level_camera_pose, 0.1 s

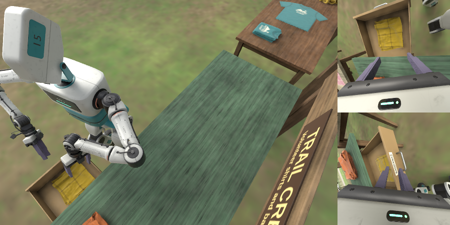R -767 1144 341, 30 76 -57, -22 64 74, 34. L -478 1024 237, -20 95 -24, 60 31 73, 98. Base. Camera 1965, 2 86 51, 100 -2 0
R308786335530576443478564574034 L381756309480595476560531573098 B500500500

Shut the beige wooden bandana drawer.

R306791335540573444469568566034 L381754309480595476560531573108
